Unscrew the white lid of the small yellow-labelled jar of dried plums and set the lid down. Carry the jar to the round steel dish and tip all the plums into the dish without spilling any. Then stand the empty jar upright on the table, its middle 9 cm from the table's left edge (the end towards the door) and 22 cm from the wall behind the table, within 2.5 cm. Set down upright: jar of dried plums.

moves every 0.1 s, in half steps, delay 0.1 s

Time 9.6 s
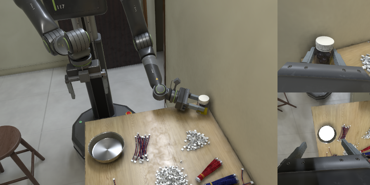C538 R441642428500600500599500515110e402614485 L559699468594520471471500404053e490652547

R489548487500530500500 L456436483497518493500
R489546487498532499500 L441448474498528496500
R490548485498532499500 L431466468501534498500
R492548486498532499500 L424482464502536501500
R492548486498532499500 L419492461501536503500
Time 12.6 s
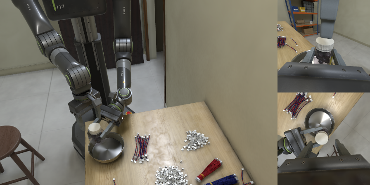C538 R437670419500600500429500430070e398613481 L436686418444520420418500557054e466649531

hold
R497496505498500499500
hold
hold
hold
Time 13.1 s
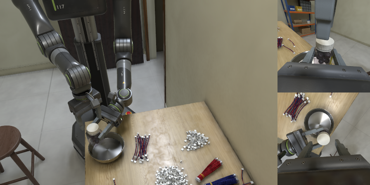C538 R437670419500600500427500431070e397614482 L436686418443521420419500558054e466649531

hold
R497496505
R496496507
hold
hold
hold
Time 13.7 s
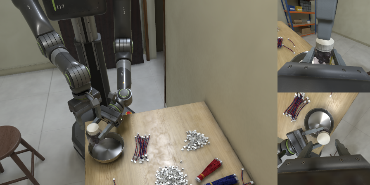C538 R437670420500600500428500431070e397615482 L436686418443521420418500558054e466649531

R499508502500500500494
R499520502
R498526503
R498528503
R498524503
